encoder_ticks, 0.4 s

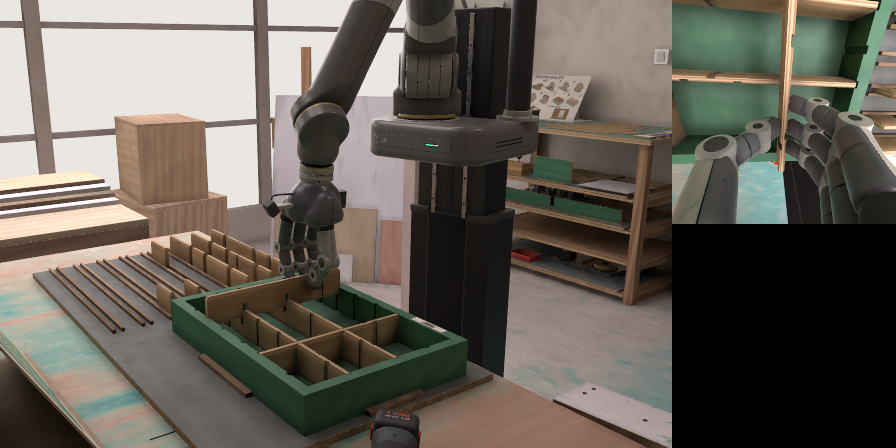R joints -38 42 -30 122 27 29 77, 495 65 105, 0 -9 -100, -19 -98 9, 3, tips 0 -15 175, 30 11 178, 0 11 177, -30 11 178. Torso joints 866. Base. Camera 1335 906 502, -71 -66 -25, -68 73 0
1617,2527,1712,3433,2354,2383,2920,3,0,-15,175,30,11,178,0,11,177,-30,11,178,866,0,0,2048

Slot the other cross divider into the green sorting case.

1625,2541,1725,3429,2367,2368,2917,0,0,11,162,30,-3,171,0,-3,171,-30,-4,171,866,0,0,2048
